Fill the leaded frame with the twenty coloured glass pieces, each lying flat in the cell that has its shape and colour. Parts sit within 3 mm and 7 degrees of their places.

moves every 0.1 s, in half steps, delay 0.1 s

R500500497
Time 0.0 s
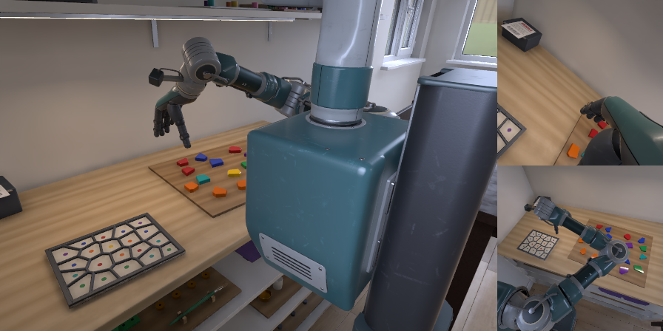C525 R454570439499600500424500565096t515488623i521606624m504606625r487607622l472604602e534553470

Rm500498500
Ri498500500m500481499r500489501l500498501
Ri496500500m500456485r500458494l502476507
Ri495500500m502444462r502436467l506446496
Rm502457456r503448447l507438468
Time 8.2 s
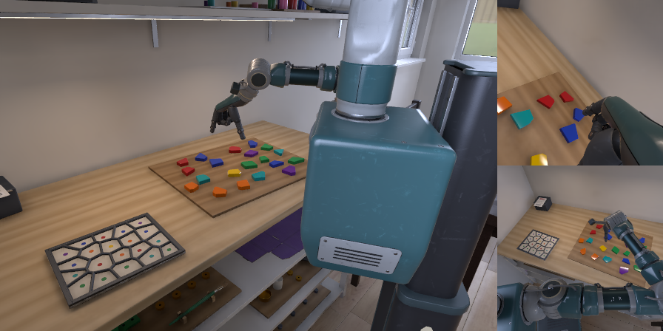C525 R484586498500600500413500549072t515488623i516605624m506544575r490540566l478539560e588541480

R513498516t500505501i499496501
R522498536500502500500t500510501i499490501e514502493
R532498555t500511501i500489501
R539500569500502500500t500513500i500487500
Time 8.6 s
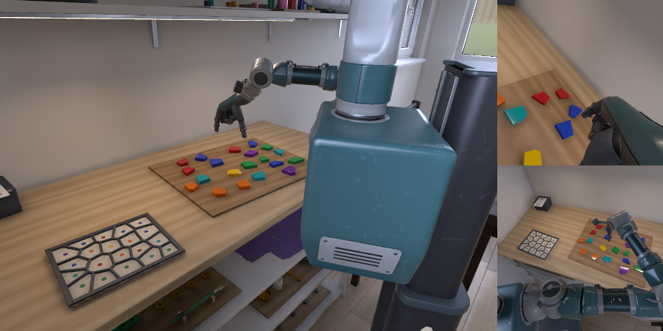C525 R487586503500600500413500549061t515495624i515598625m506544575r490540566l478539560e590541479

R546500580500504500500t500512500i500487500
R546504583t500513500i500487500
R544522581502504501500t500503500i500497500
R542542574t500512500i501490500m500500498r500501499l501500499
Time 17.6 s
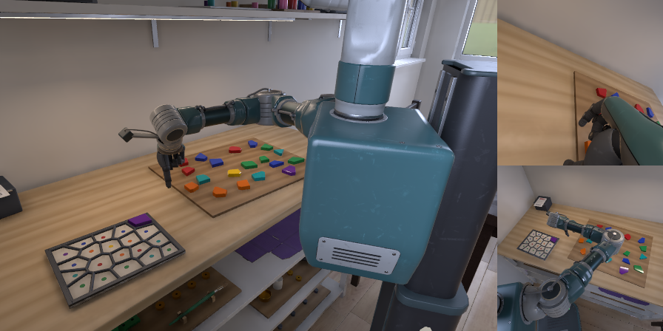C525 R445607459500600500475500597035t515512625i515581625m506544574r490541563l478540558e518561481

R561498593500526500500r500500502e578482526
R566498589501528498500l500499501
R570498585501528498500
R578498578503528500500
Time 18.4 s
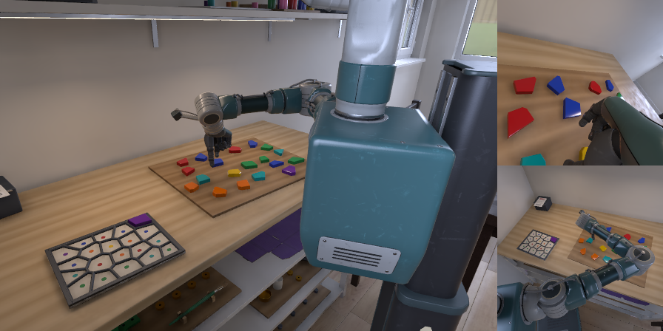C525 R476607495500600500516500599035t515512625i515581625m506544574r490541566l478539560e551555489

R597498552500526500500
R602500546500528500500
R603500542503528500500
R605504536503528500500
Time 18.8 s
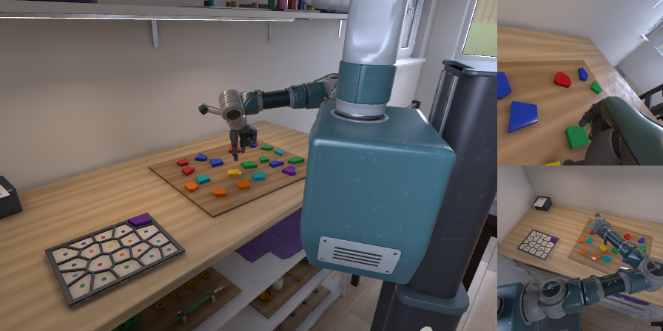C525 R497607506500600500535500594035t515512625i515581625m506544574r490541566l478539560e569550487

R604506532501526498500
R596510525500524500500
R581514518500522500500
R559514510501516498500
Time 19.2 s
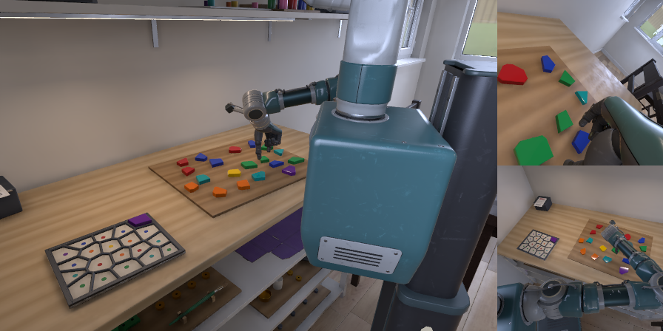C525 R518609513500600501552499586035t515512625i515581625m506544574r490541566l478539560e584543482

R537512505501510498500
R517508501
hold
hold
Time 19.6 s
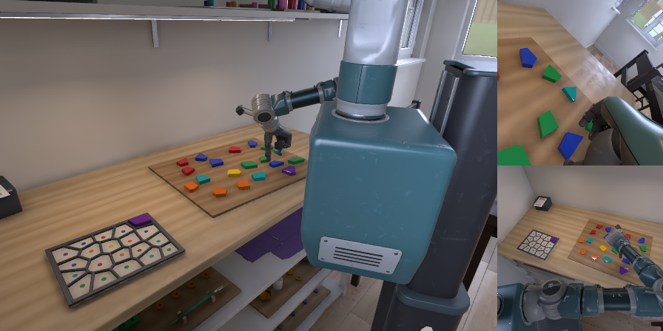C525 R525612515501600501557499582035t515512625i515581625m506544574r490541566l478539560e589541479

hold
R510512498499500502500
R518528497t500503500i500497500e512502495
R515532497t500505500i500495500
R505526497i500495500
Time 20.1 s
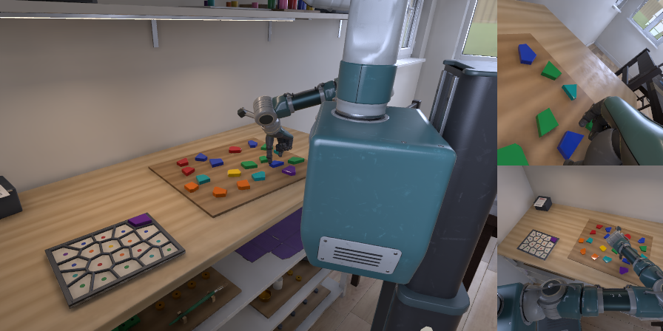C525 R527615514500600501557499582034t515513625i515581625m506544574r490541566l478539560e590541479

R500516497t500504500i500495500
R500506497t500499500i500495500
Ri500495500
Rt500500499i501500500
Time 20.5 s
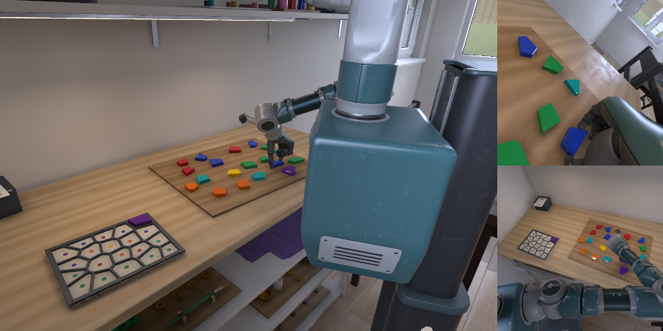C525 R527619514500600501557499582027t515517625i515575625m506544574r490541566l478539560e589541479

Rt501506499i501497499l500500499
Rt501510499i501493499m500500497r500500497l501500497
R500496497
R498474499m500500497r500500497l501501497
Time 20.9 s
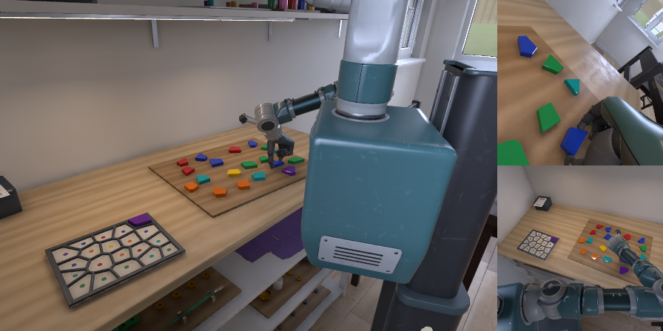C525 R527619514500600501557499582025t515518624i516573625m506544573r490541565l478539559e589541479

R495450496500496500500t500507499i500492499m500500497r500500497l501501497
R480444478500480500500t500508499m500500497
R458454457500462500500m500500497r500500497l500500498
R436470439500448500500i501492499m500500497r500500497l500500498
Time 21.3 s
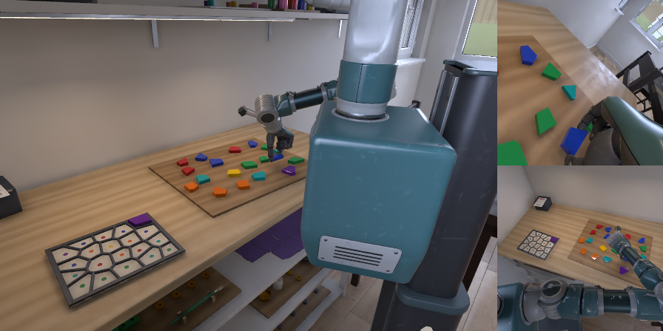C525 R525611513500600501552499585024t515519624i515573625m506544569r490540561l479540555e591540478

R424484429500444500500
R422494425500442500500m500500497r500501498l500501498
R422498425499442502500
R422500425499442502500
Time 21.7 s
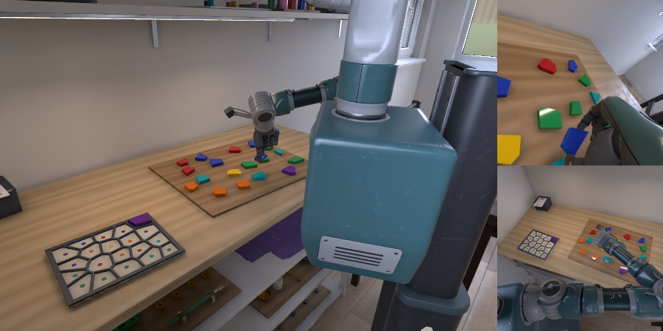C525 R511607499500600501515499599024t515519624i515573625m506544566r490541558l479540553e588541480

R422500425500442500500m500501499r499501499l500501499
R422500425500442500500
R422500425499442502500
R422500425499442502500
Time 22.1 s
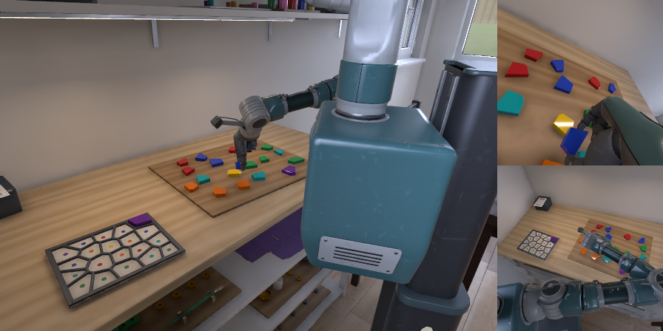C525 R494607483500600501472499596025t515519624i515573625m506545564r490542557l478541551e580545484

R422500425500442500500
R422498425500442500500
R424498426499444502500
R424500426499444502500
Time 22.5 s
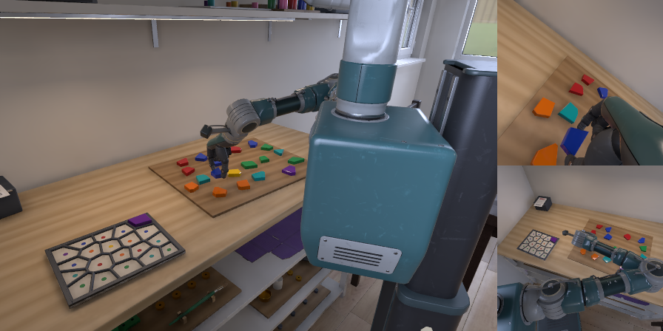C525 R477607468500600501435499576025t515519624i515573625m506545564r490542557l478541551e567550487

R424500426499442502500
R424498423500442500500e434520505
R425498424500442500500e428514499
R422498425500442500500
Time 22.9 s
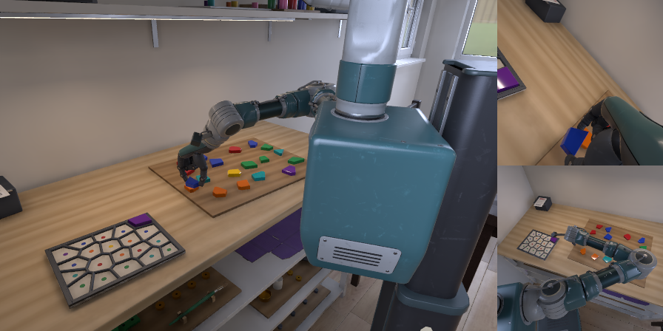C525 R461607452500600500409500542025t515519624i515573625m506545564r490542557l478541551e552556488

R424500426499442502500
R424498426499442502500
R424498426499444502500
R424500426499444502500
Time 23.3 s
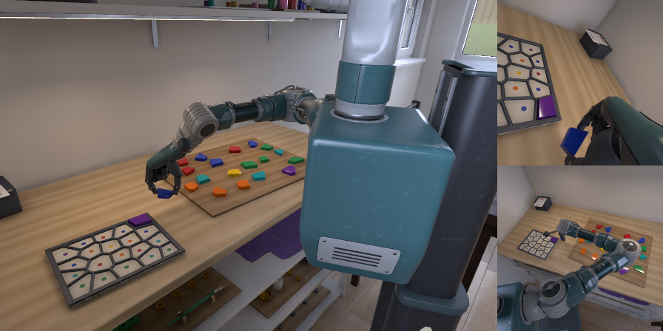C525 R444607437500600500400500500025t515519624i515573625m506545564r490542557l478541551e535560487

R424500426500442500500
R424500426500442500500e410504464
R425502424500442500500
R424506426500442500500
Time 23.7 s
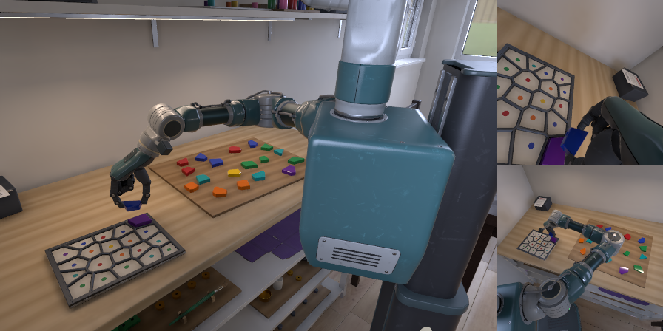C525 R427607421500600500409500459025t515519624i515573625m506545564r490542557l478541551e516562480

R425512427499444502500
R435516435499450502500
R448520446500456500500
R464520462502468501500
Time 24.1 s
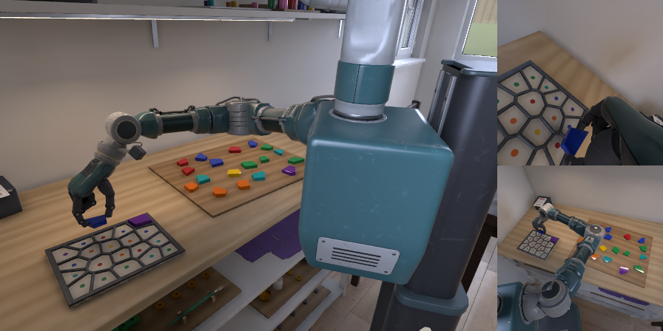C525 R412609406501600500433500426025t515519624i515573625m506545564r490542557l478541551e496565467

R479518475500478503500
R493512489
hold
hold
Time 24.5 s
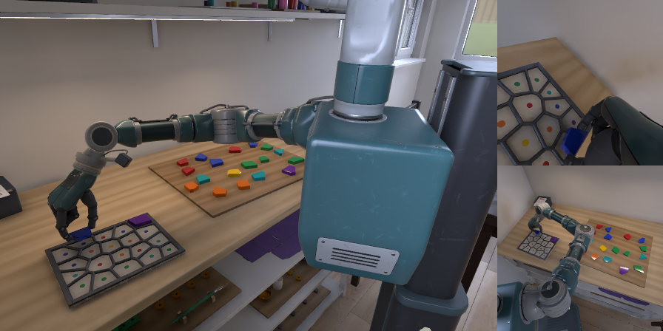C525 R406613400500600500447500415025t515519624i515573625m506545564r490542557l478541551e489568459

R501498498t499508499r500501499
R500500497
R500506497
R501512496
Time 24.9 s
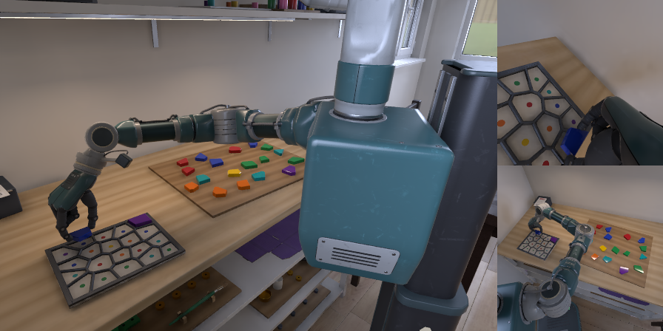C525 R406613401500600500446500416025t514519624i515573625m506545564r490543556l478541551e489568459

R503518497
R503520497t501506499i501494499
R503514497t500502500i500498500
Rt500499500i500501500
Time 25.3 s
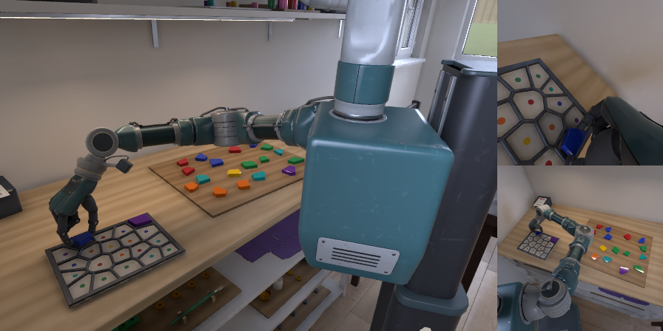C525 R406617400500600500446500416025t514519624i515573625m506545564r490543556l478541551e489570459

Rt500499500i500501500
Rt500498500i500502500
Rt500497500i500502500
Rt500497500i500503500
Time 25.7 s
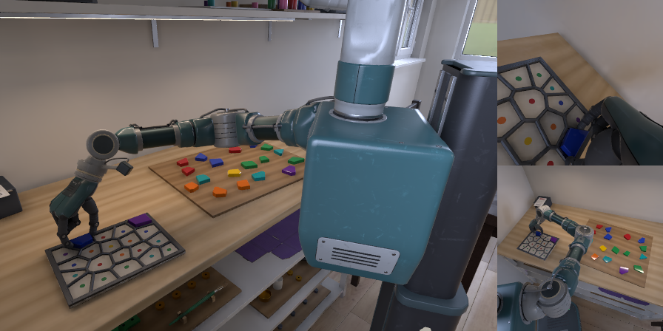C525 R406618400500600500446500416028t514517624i515574626m506545564r490543556l478541551e489570459

Rt501499500i500503500m500499505r500499502l500499502
R501500498m500499507r500498506l501498505
Rm500499507r500499504l500499504
Rm500500505r500499503
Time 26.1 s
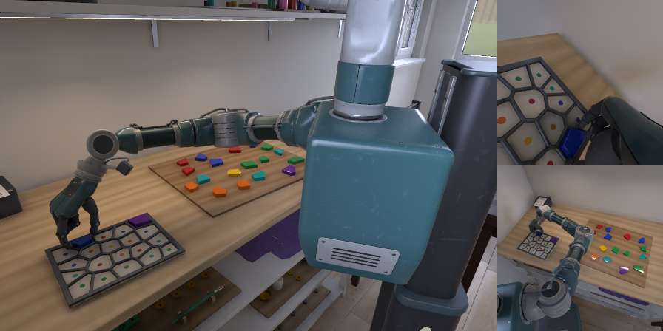C525 R406618400500600500446500416031t514515624i515578626m506544568r490541558l478540553e489570459

Rm500500504r500500502l500500502
hold
Rt501500500r500500502
Rr500500502l500500502
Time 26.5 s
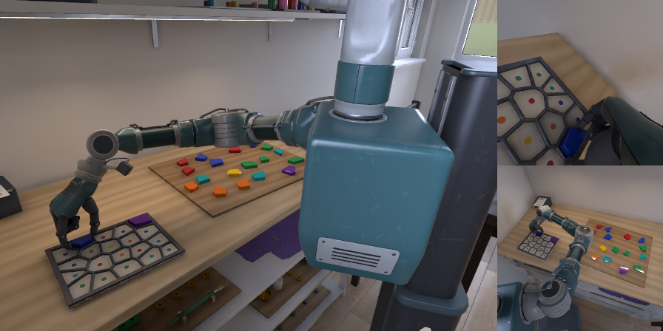C525 R406618400500600500446500416030t514515624i515578626m506543574r490541563l478540557e489570459

Rr500500502
Rr500500502
R501488498l501500501
R501466498
R508452512500506500500t500498500i500503500r500499501e507474516
R521452541500514500500e526468537
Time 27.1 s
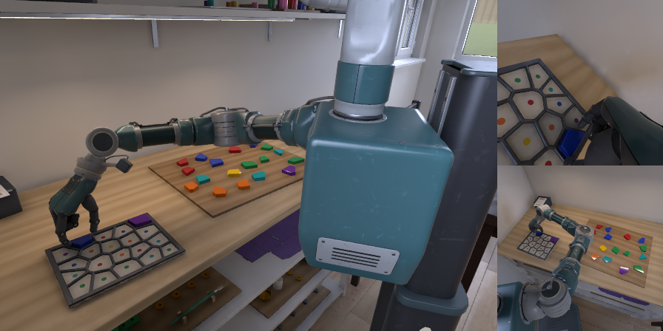C525 R406615400500600500446500416031t515515624i515578626m506544574r490541565l479540559e489569459

R532462568500524500500e547478553
R539478587500528500500e563488558
R541490594500530500500
R544496597500530500500
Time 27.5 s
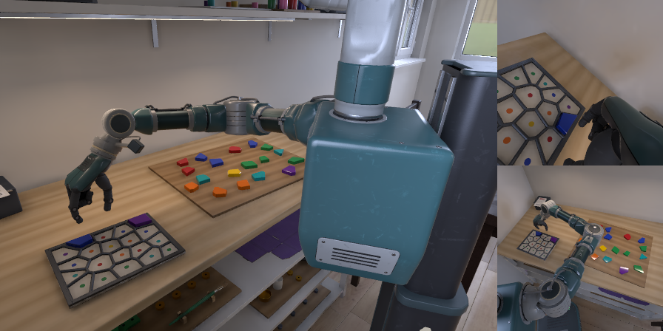C525 R411607413500600500434500425034t515513624i515581626m506544574r490540566l479540559e499564469

R545498595501530498500
R544500597501530498500
R543498596500530500500
R543498596500528500500e572482532
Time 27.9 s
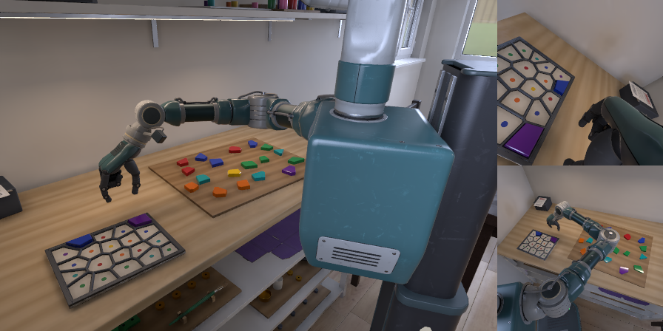C525 R421607435500600500419500441034t515513624i515581626m506544574r490540566l479540559e515563480

R544500597500528500500
R544498597502530501500
R544500597503530500500
R543498596500530500500
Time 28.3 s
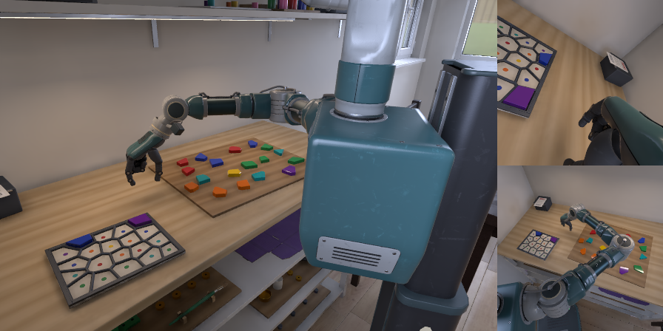C525 R430607456499600500408499460034t515513624i515581626m506544574r490540566l479540559e531560486

R544498597500530500500
R544498597500530500500
R544498597500530500500
R543498596500530500500
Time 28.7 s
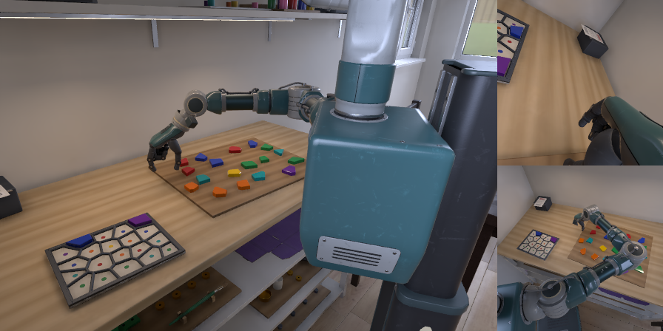C525 R439607477499600500402499481034t515513624i515581626m506544574r490540566l479540559e544557488

R544500597503530500500
R544500597503530500500
R544502597500530500500
R544506594500530500500
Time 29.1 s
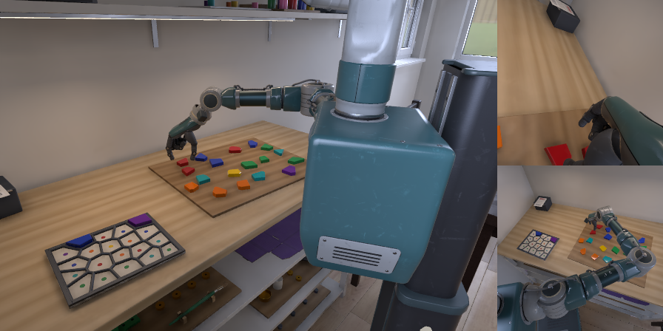C525 R448607498499600500400499504034t515513624i515581626m506544574r490540566l479540559e554555489

R541510589502528501500
R535516576502524501500
R528518557501520498500
R519518537501514498500
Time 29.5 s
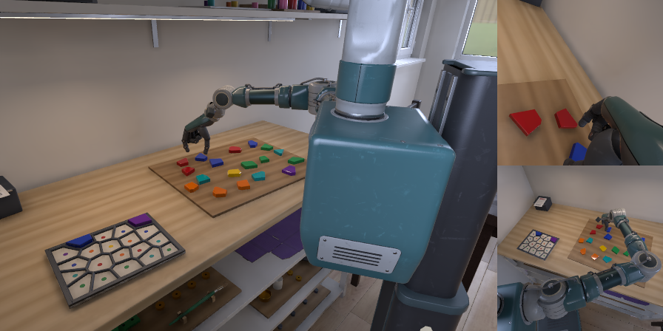C525 R456609517498600500403498524034t515513624i515581626m506544574r490540566l479540559e559554488

R510514519502508501500
R505506507
hold
hold
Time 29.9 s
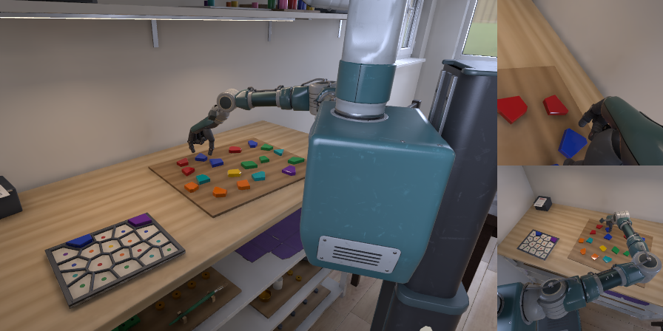C525 R458613523498600500405499530034t515513624i515581626m506544574r490540566l479540559e559554488

hold
hold
hold
R501496496
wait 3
R499508504
R498518512499500502500t500503500i500497500
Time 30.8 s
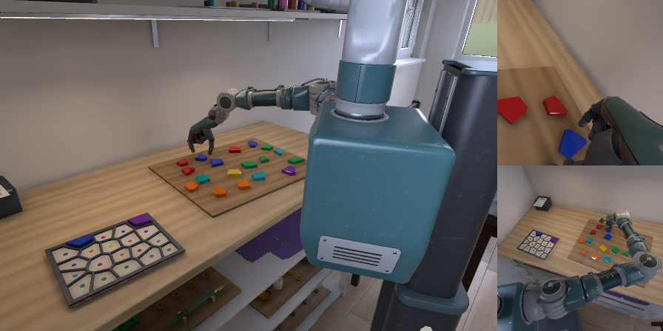C525 R458612523498600500405498530034t515513624i515581626m506544574r490540566l479540559e559554488

R499526507t500505500i500495500
R502524501t500505500
R503516497t500505500i500495500
R501506496t500504500i500494500
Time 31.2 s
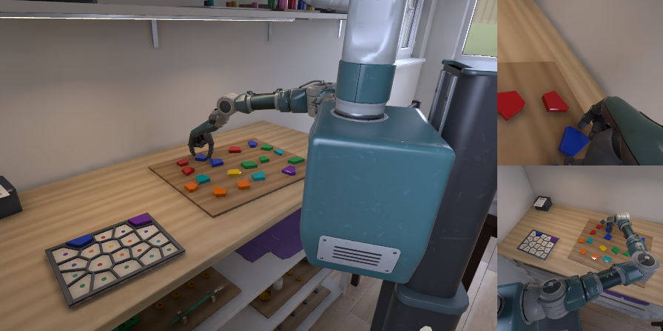C525 R458617525498600500405498530028t515517624i515577626m506544574r490540566l479540559e558556488

Rt500504500
Rt500499500i500494500
Rt500503499i500496499
Rt501508498i501492498m500500497r500501498l500500498
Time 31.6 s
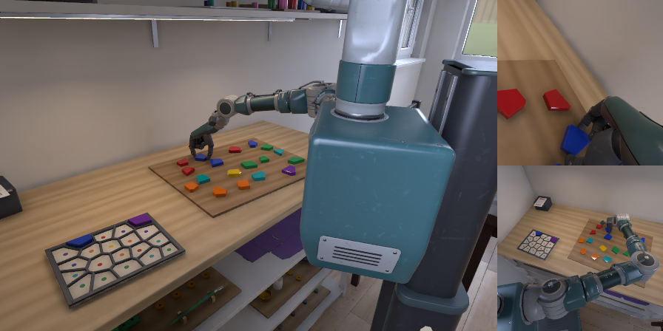C525 R458618525498600500405498530024t515519625i515572626m506543574r490540566l479540559e558556488

R501494498t501512498i501491498r500500497
R501472498m500500497l501500497
R499450494500496500500i501490498m500500497r500500497
R493446474500480500500m500500497r500500497l501501498
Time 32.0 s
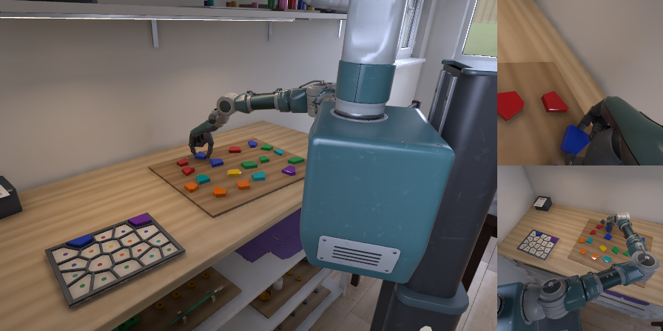C525 R458615525498600500405498530022t515520624i515572625m506544571r490540563l479540557e558555488

R487456450500462500500m500500497l500500498
R481472432500450500500m500500497r500500497l500500498e490494502
R477484421500446500500
R475490414499444502500m500500497r500501497l500501498
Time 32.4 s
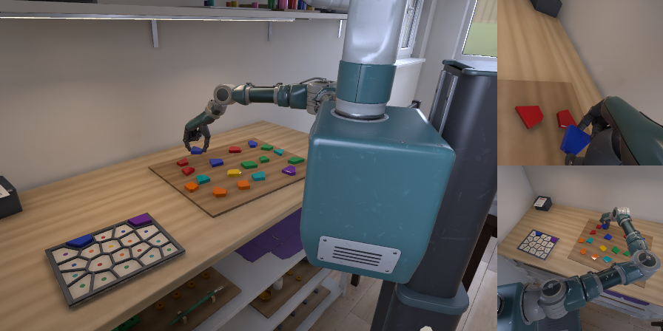C525 R455607514498600500400498502022t515520624i515572625m506544567r490540560l479540554e557554488

R477496413499442502500
R475498414500442500500m500500497r500501498l500501498
R475498414500444500500
R475498414500444500500
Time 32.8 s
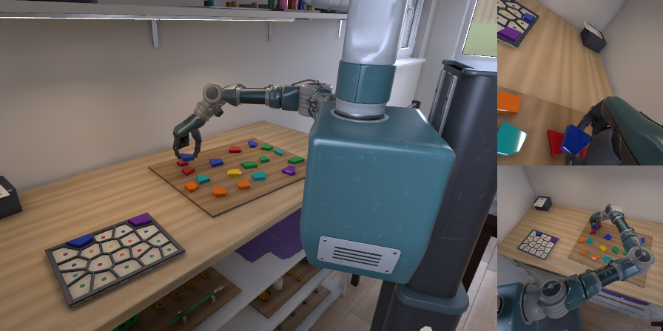C525 R449606496498600499408497461022t515520624i515572625m506544564r490541558l478541552e552556489

R478498414498442499500m500501499r500501499l500501499
R475498414498442499500
R475498414500444500500
R475498414500444500500r499501499e435508487
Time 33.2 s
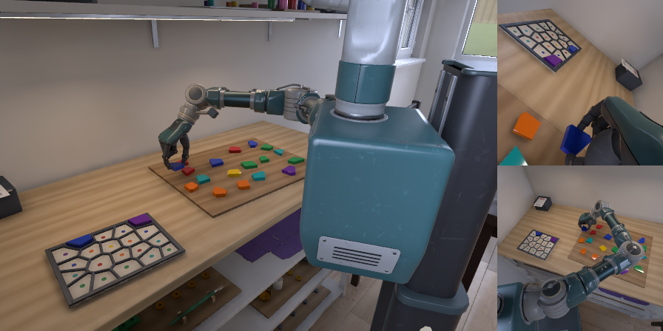C525 R444606478498600498433498426023t515520624i515572625m506545563r490542557l478542551e541559488

R478498414500444500500
R475498414500444500500
R477500415500444500500
R475498414500444500500
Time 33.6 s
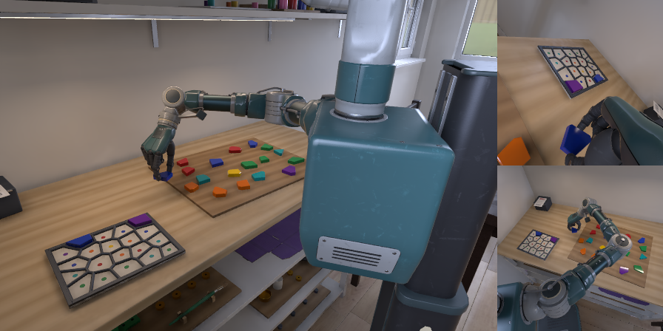C525 R438606461498600498468498405023t515520624i515572625m506545563r490542556l478542551e527561484

R477498413501444498500
R477498413501444498500e418502458
R477500415500444500500e419500453
R477500415500442500500e418502445
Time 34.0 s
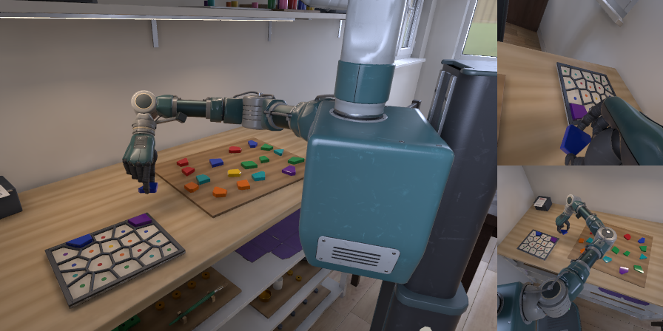C525 R433606443499600498510498400023t515520624i515572625m506545563r490542556l478542551e510563477

R478504414501442498500e419502438
R475506414503444500500e420500431
R477510415502446501500e425500427
R481516426502450501500
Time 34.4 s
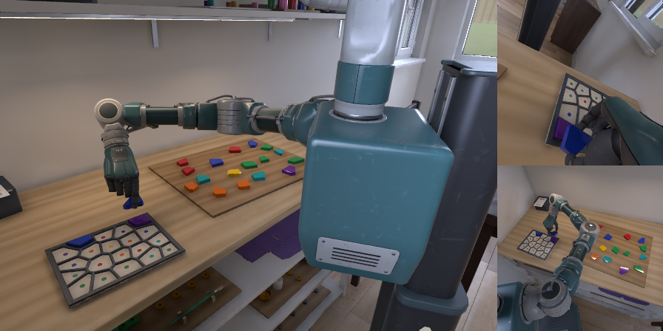C525 R428608425500600499550499413023t515520624i515572625m506545563r490542556l478542551e493563464

R485518440503458500500
R491518458501468498500
R495516472500480500500
R500510487500490500500
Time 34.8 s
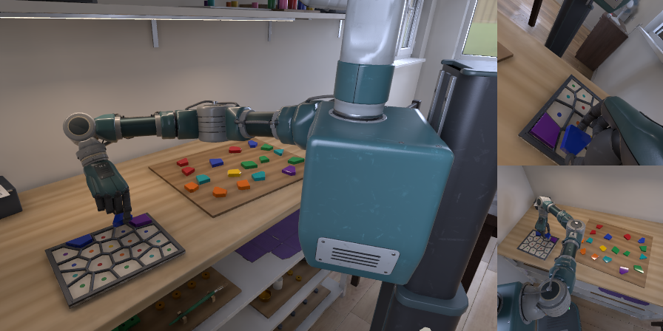C525 R425612414500600500572500431023t515520624i515572625m506545563r490542556l478542551e482564451

hold
hold
hold
R500506497
R503516497
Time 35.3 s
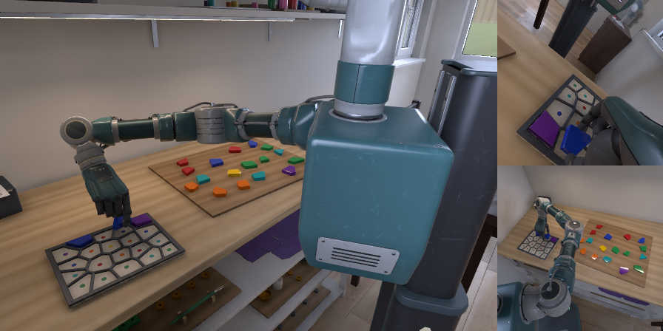C525 R425613413500600500574500432023t515520624i515572625m506545563r490542556l478542551e480564449

R503520497
R501518498t500507499i501493499r500501500
R501512498t500503500i500497500r500501500
R503506497t500499500i500501500r500499500
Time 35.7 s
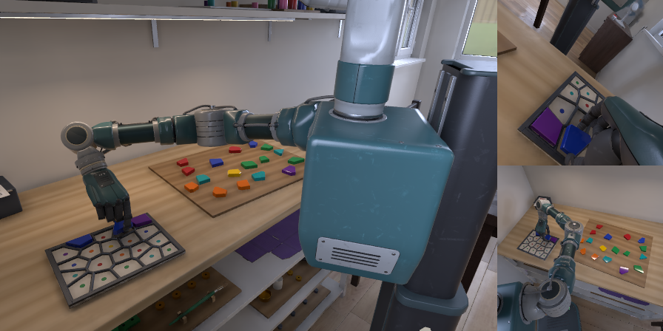C525 R424616413500600500574500432023t515520624i515572625m506545563r490542556l478542551e480566449

Rt500499500i500501500r500499500
Rt500498500i500502500
Rt500498500i500502500
Rt500497500i500503500
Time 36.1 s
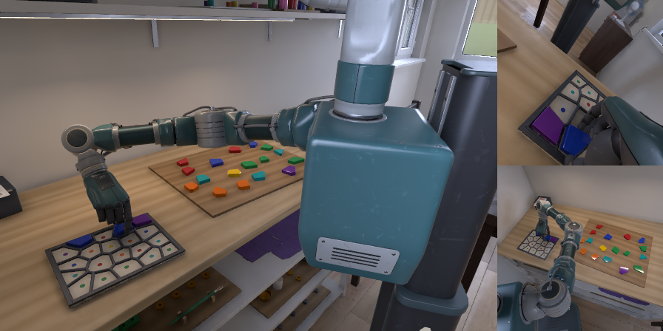C525 R424617413500600500574500432026t515518624i515574626m506545563r490542556l478542551e481567448

R501498498t500498500i500503500m500499504r500500503l501498502
Rm500498507r500499504l500499503
Rm500499509r500499508l501498506
Rr500499506l500499504
